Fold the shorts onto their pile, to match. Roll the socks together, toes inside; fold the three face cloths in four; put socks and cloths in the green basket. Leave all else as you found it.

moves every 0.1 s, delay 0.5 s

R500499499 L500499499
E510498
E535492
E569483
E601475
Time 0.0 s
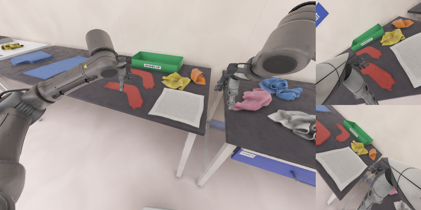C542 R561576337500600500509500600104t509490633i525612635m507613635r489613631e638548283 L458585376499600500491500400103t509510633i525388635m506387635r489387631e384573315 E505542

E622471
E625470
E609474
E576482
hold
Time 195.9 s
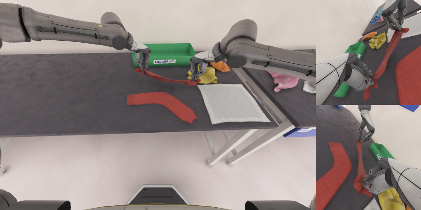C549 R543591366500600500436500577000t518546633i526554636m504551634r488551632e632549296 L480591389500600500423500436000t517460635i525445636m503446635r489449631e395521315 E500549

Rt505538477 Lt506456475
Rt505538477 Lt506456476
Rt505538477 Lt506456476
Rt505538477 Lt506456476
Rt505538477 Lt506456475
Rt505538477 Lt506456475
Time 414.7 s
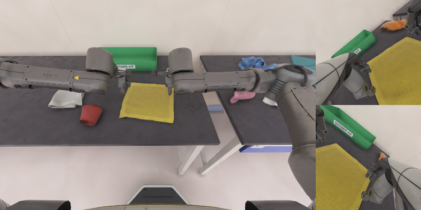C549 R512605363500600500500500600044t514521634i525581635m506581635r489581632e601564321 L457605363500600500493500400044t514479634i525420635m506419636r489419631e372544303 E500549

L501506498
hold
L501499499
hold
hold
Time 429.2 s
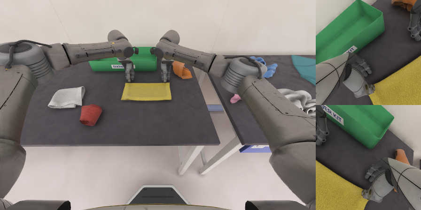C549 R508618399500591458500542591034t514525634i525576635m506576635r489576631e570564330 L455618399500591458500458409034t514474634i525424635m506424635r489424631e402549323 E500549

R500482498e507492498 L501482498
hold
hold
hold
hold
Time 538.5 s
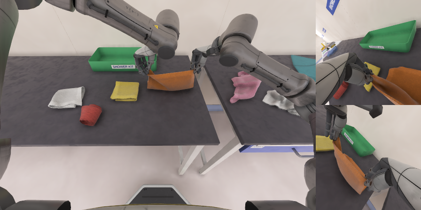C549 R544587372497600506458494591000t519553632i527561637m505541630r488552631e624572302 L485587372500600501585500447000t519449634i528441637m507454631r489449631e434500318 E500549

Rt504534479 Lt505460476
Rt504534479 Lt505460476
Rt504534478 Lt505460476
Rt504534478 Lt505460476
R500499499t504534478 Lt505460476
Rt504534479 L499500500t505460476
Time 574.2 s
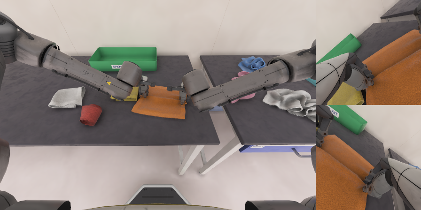C549 R531619356500600499515501599001t516536634i525552635m506556636r489551631e610538315 L480619367500600500485500401000t517460635i525446636m504442635r489448632e399528319 E500549

R516471503500493500500t506546477 L514470486500493500500t506455475
R518473503500493500500t506546477 L516473485500493500500t506455475
R517478503500495500500t506546476m497483491 L515478485500495501500t506455475
R514483503500496500500t506546476 L513483489500496501500t506455475
R509490502t506546476 L508490492t506455475
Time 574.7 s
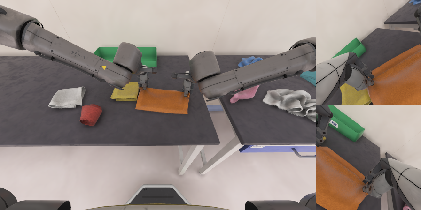C549 R532604356500600500512500599001t516536634i525552635m506556636r489551631e614527310 L481603365500600500488500401000t517460635i525446636m504442635r489448632e400514315 E500549

R503496500500499500500t506546476 Lt506455475
Rt506546476m499482491 Lt506455475
Rt506546476 Lt506455475
Rt506546476 Lt506455475
Rt506546476 Lt506455475
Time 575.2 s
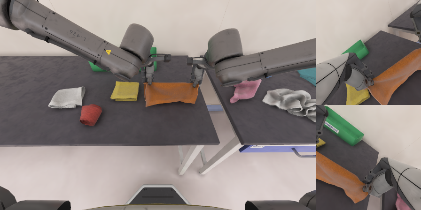C549 R541590358500600500501500600001t516537635i526553635m507556637r489551631e623520299 L489589358500600500500500400000t517460635i525446636m504442635r489448632e407505314 E500549

R500499499t506546476 Lt506455475
Rt506546476 Lt506455475
Rt506546476 Lt506455475
Rt506546476 Lt506455475
R499501500499500500500t506546476 L500501500t506455475
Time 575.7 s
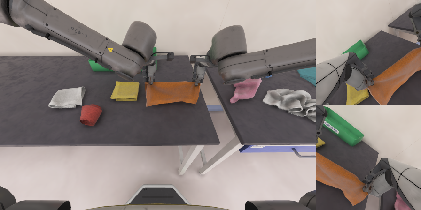C549 R542590358500600500500500600001t516537635i526553635m506556637r489551631e624520298 L490588357500600499500499400000t517460635i525446636m504442635r489448632e408504313 E500549

R499504504497500500500t506546476 L500507504498500500500t506455475
R499509508495500500500t506546476 L500514510495500500500t506455475e504507506
R500514514494500500500t507546476 L499520516493500499500t506455475
R500518518493500499500t507546476 L500523520493500499500t506455475
R499521521492499499500t507546476e485506517 L499524522493500500500t506455475
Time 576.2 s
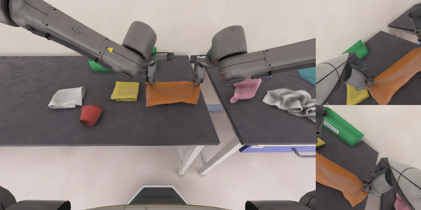C549 R542590358500600500500500600001t516537635i526553635m506556637r489551631e624520298 L490588357500600499500499400000t517460635i525446636m504442635r489448632e408504314 E500549

R499521523492500500500t507546476e484508518 L499523523493500500500t506455475
R500521524493500500500t507546476e484510518 L499521524493499500500t506455475
R500522525493500500500t507546476e483512519 L500521524493499500500t506455475
R500522525493500500500t507546476e481513519 L500521524493500500500t506455475
R499521525492500500500t507546476e480514519 L499520525492500500500t506455475
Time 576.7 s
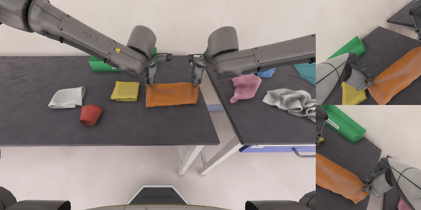C549 R542595363500600491500509600001t516537635i526553635m506556637r489551631e620521302 L490595363500600490500490400000t517460635i525446636m504442635r489448632e410509317 E500549

R499520525492500500500t507546476e477514520 L499520526491500499500t506455475
R500519525491500500500t507546476 L499518526491500499500t506455475
R500517524491500500500t507547476 L499517524492500500500t506455475
R499514521493500500500t507547476 L500514521493500500500t506455475
R499510516495500500500t507547476 L500511515495500500500t506455475
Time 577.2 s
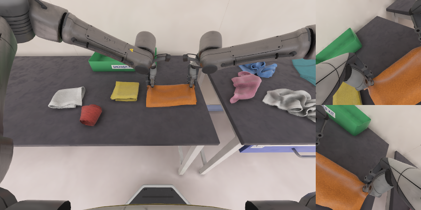C549 R542607376500597476500524597001t516537635i526552635m506555637r489551631e612526311 L491607375500597476501476403000t517460635i525446636m504442635r489448632e416517323 E500549

R500506510497500500500t507547475 L500507510497500500500t506455475
R499502504t507547475 Lt506455475
Rt507547475 L499501500t506455475
Rt507547475 Lt506455475
R500499499t507547475 Lt506455475
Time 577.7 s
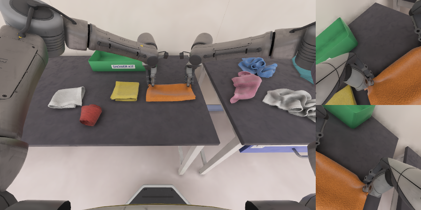C549 R542617388500592461499539592001t516537635i526552635m506555637r489551631e600533320 L490617388501592461500461408000t517460635i525446636m504442635r489448632e425529328 E500549

Rt507547475 Lt506455475
Rt507547475 Lt506455475
Rt507547475 L499498498t506455475
Rt507547475 Lt506455475
Rt507547475 Lt506455475
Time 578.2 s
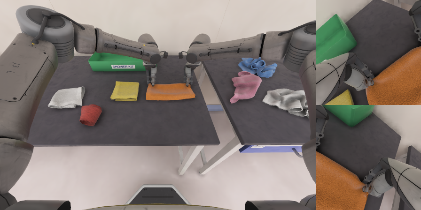C549 R542619391500591458499542591001t516537635i526552635m506555637r489551631e597536322 L490619391501591458500458409000t517460635i525446636m504442635r489448632e428533329 E500549

Rt507547475 Lt506455475
Rt507547475 Lt506455475
Rt507547475 Lt506456475
R499499499499501499500t505540481i494482491m500488493r500504501 Lt505463481i495520490m502509494r500497500
R499498499t501518493i498500498m501503497r500509500 L499499500499500501500t501486493i498501497m502497498r500491500
R499497500t499495498i501518500m501517500r500520501 Lt498509499i500484501m502486500r500481500
R499497501t498488499i501522500m500519499r500517500 L500498501t497516500i500480499m501484500r500477501
R499498502t497484500i499521499m499518499r500510499 L500497502t497519501i500480499m501484501r500485500
R499498503t498489501i499511500m499508499r500508499 L500498503t498511500i500490499m501492500r500492499
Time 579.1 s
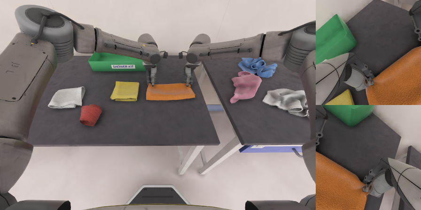C549 R542619391500591458500542591001t516537635i526552635m506555637r489551631e597536322 L490619390501591458500458409000t517460635i525446636m504442635r489448632e428532329 E500549

R500498504t500497500i499503500m500502500r500506500 L499499504t500503500i500497500m500498500r500498499
R500499505t500501500 L499499505m500501500
R500499507i500498500 L500499507
R500499508m500499500 L500499508t500499500i501500501
R499499508 L499499508
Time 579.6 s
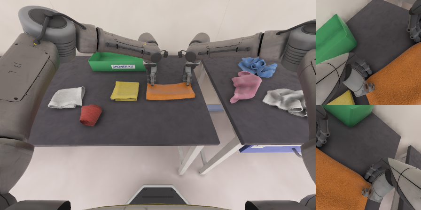C549 R542619392500590457500543590034t515526634i525576635m506576635r489570631e596535322 L490619392500590457501457410033t515474634i524424635m506424635r489425632e429533329 E500549

R499498509500500500500 L499499509
R500496509501500500500 L499497509501500500500e511505501
R500494509502500500500 L500494509502500500500i500499500
R499488507505500500500 L500488507505500500500
R499480505508500500500e502490498 L500481505508500500500
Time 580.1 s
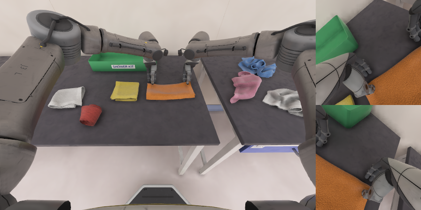C549 R542619396500590457501543590034t514525634i525576635m507576635r489576631e594537323 L490618395500590457501457410034t514475634i525425635m506424635r489424631e431535330 E500549

R500473501510500500500e508483494 L499473501510500500500
R499468499511500500500 L499468498511500500500
R499476497508500500500 L499475497509500500500
R500489498504500500500
R500499500
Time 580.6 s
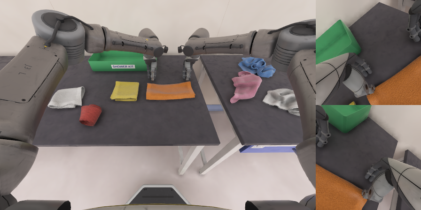C549 R542615400500592461500539592034t514525634i525576635m507576635r489576631e591537324 L490616400500592461501461408034t514474634i525424636m506424635r489424631e434535330 E500549

hold
L500499499
hold
hold
R499498498
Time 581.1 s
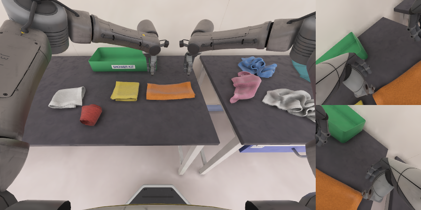C549 R542605402500596474500526596034t514525634i525576635m507576635r489576631e597530321 L490606402500597474501474403034t514474634i525424636m506424635r489424631e429525328 E500549

R499498498
hold
hold
R500502491502500500500 L499502490503500500500
R500506484505500500500 L499506481505500500500
R500511479507500500500 L498511476507501499500e485494496
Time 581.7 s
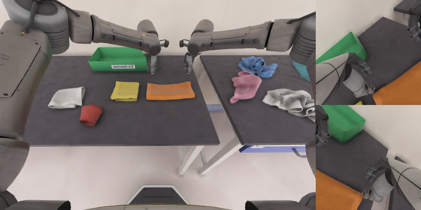C549 R542605401500596473500527596034t514525634i525576635m507576635r489576631e597530321 L490606401500596473501473404034t514474634i525424636m506424635r489424631e429526327 E500549

R499515480508500500500 L499515476508501499500
R499520484506500500500 L499519481506500499500
R499522490504499500500 L500521488503500499500
R500520495e501512502 L499519495
R500515497e498508503 L499514497501500500500
R499507498 L499507497
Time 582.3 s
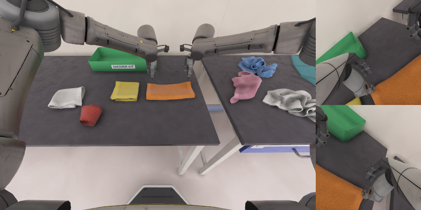C549 R542608397500598479500521598034t514525634i525576635m507576635r489576631e602529318 L490608396500598480500480402034t514474634i525424636m506424635r489424631e424523326 E500549

hold
hold
hold
hold
hold
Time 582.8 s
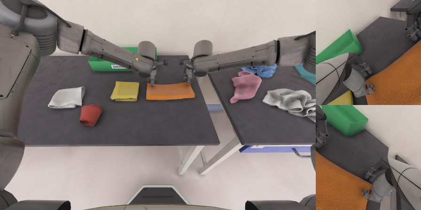C549 R542618392501599486500514599034t514525634i525576635m507576635r489576631e606534317 L490618391500599486500486401034t514474634i525424636m506424635r489424631e421527326 E500549

R499500500
hold
hold
hold
R500499499
R500501499 L499501499
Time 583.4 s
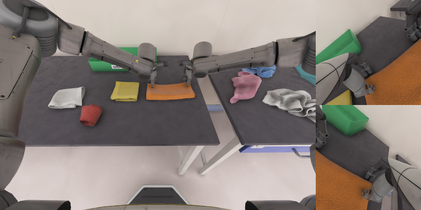C549 R542619392500599486500514599034t514525634i525576635m507576635r489576631e606535317 L490619391500599486500486401034t514474634i525424636m506424635r489424631e421527327 E500549

R500502499 L499502499
R499502499 L500503499
R499502499 L500502498
R499502498 L500502498
R500502498 L499502498
R500502498 L499503499
hold
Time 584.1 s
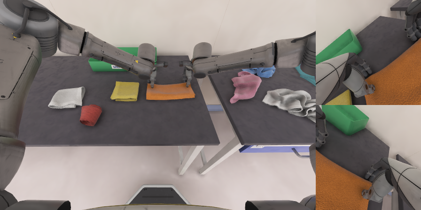C549 R542620393500599486499514599034t514525634i525576635m507576635r489576631e606536317 L490619391500599486500486401034t514474634i525424636m506424635r489424631e421528327 E500549

Ri500500501 L499503498
L499503498i499500500
hold
hold
R500503499t500503500i500496500m500496500r500496500 Lt500497500i500504500m500503500r500503500
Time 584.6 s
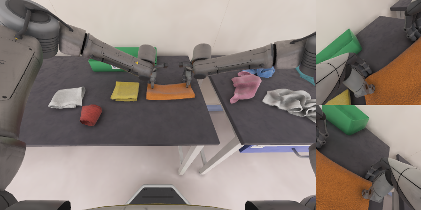C549 R542620393500599486499514599034t514526634i525575635m507576635r489576631e606536318 L490620391500599487500487401034t515474634i525424636m506424635r489424631e421529327 E500549

Rt501504500i500494500m500495500r500495500 L499503499t501496500i500505500m500504500r500505500
R500503499i500494500m500495500r500495500 Lt501496500m500505500
R500503499t501504500i500494500m500495500r500495500 L499503499t501496500i500505500m500505500r500505500
R500503500t501504500i500494500m500495500r500495500 L499502500t501496500i500505500m500505500r500505500
Ri500494500m500495500r500495500 L499503500t501496500m500505500r500505500
Rt501504500i500494500m500495500r500495500 Lt501495500i500505500m500505500r500505500
R500503500t501505500i500494500m500495500r500495500 L500502500t501495500i500504500m500505500r500505500
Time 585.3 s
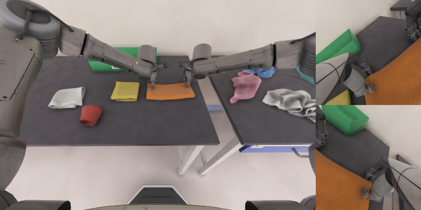C549 R542620393500599487499513599027t515528634i525571636m507572635r489572631e606537318 L490620391501599487500487401029t515472634i525428635m506427635r489427631e421529327 E500549

Rt501505500i500494500m500495500r500495500 Lt501494500i500505500m500505500r500505500
R500503500t501506500i500494500m500495500r500495500 L499503501t501493500i500505500m500505500r500505500
R500503500t500502500i500494500m500494500r500495500 Lt500497499i500505500m500505500r500505500
Ri500493498m500494499r500495500 L499503501i500505500m500505500r500505500
R500503500m500493499r500494500 Li500505500m500505500r500505500
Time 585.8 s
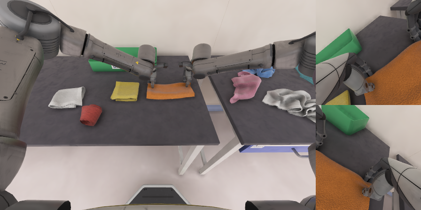C549 R542621394500599486499514599016t515531634i525562636m507565635r489565631e605537318 L490621391500599487500487401019t515470635i525434635m506435635r489434631e421529328 E500549

Ri499496499m500493499r500494500 Li500506500m500505500r500505500
R500503499m500493499r500495500 Li500506500m500506500r500505500
Rt502514497i498497499m499496498 Li500504499m500502499r500504500
Rt504531490i497488495m499492495 Lt502479495i498509496m499506497
Rt506546480i495480490m499487492 Lt504464486i496516492m499510494
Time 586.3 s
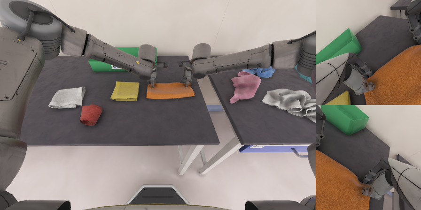C549 R542621394500599486499514599010t515530635i526554635m507559636r489557632e605537319 L490621392500599486500486401011t515469635i525441636m506442636r489442631e421529328 E500549

Rt507547477i494478488m499486492 Lt506454478i494522488m499513492
Rt506546477i492478488m497486492 Lt506457479m499513493
Rt506545477i493477487m496486493 Lt506458479i496523488
Rt506544477m498485492 Lt506458479m498513493
Rt506545477 Lt506457479i494523488m496514493
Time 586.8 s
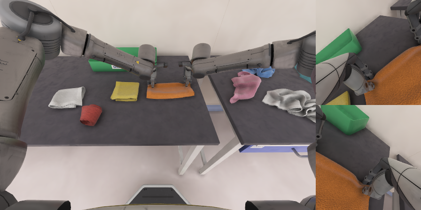C549 R542621394500599486499514599005t515532635i525552635m506555636r489552632e605537319 L490621392500599486500486401007t515469635i525447635m506445636r489448632e421529328 E500549

Rt506545477m497484492 Lt506457478i493523487
R500499497t506545477 L500498498499500500500t506457478i493524487m497515492
R501490495499500500500t506545477i492476487 L500490496498500500500t506456478
R501479491497501500500t506545477 L500480492497500500500t506457478m498515492
R500468486495501500500t506545477 L499469487496500501500t506456477
